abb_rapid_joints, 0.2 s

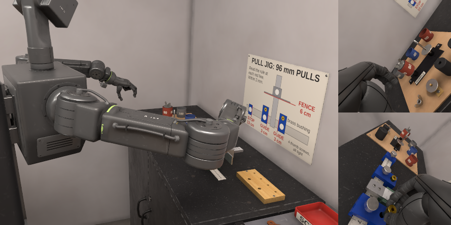R joints 79 54 -85 91 103 -54 -32, 557 -197 96, 0 1 -100, 46 89 1, 8, tips 13 29 104, 20 49 105, 5 49 104, -8 36 47, -18 35 43. L joints 99 90 -104 118 61 -37 18, 513 379 161, 32 12 -94, -90 36 -26, 53, tips 12 -6 104, 20 -72 105, 5 -72 106, -8 -34 56, -18 -33 50. Torso joints 768. Base. Camera -132 -866 561, 55 77 -33, 81 -58 2
T_ROB_R: MoveAbsJ [79.2,54.0,-84.6,91.0,102.8,-53.7,-32.3], vmax, fine, tool0;
T_ROB_R: g_MoveTo 7.5;
T_ROB_R: Set_thumb [12.7,29.0,104.1];
T_ROB_R: Set_index [19.7,49.2,105.3];
T_ROB_R: Set_middle [4.9,49.1,104.4];
T_ROB_R: Set_ring [-8.4,36.2,46.7];
T_ROB_R: Set_little [-18.3,35.4,42.6];
T_ROB_L: MoveAbsJ [99.4,89.6,-103.7,117.9,61.2,-37.2,17.9], vmax, fine, tool0;
T_ROB_L: g_MoveTo 53.4;
T_ROB_L: Set_thumb [12.4,-6.1,104.5];
T_ROB_L: Set_index [19.8,-72.2,105.3];
T_ROB_L: Set_middle [5.4,-72.1,105.6];
T_ROB_L: Set_ring [-8.0,-33.7,55.7];
T_ROB_L: Set_little [-17.8,-32.9,50.2];
Set_torso [767.7];
Set_base [0.0,0.0,0.0];

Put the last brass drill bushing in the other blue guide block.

T_ROB_R: MoveAbsJ [77.8,54.0,-84.0,89.9,104.7,-53.1,-34.2], vmax, fine, tool0;
T_ROB_R: g_MoveTo 0.0;
T_ROB_R: Set_thumb [14.8,41.0,100.3];
T_ROB_R: Set_index [18.8,42.5,103.2];
T_ROB_R: Set_middle [4.9,44.8,102.4];
T_ROB_R: Set_ring [-8.8,35.6,47.2];
T_ROB_R: Set_little [-18.0,34.7,42.6];
T_ROB_L: Set_thumb [12.4,-6.0,104.5];
T_ROB_L: Set_index [19.8,-72.4,105.3];
T_ROB_L: Set_middle [5.4,-72.3,105.6];
T_ROB_L: Set_little [-17.8,-33.1,49.9];
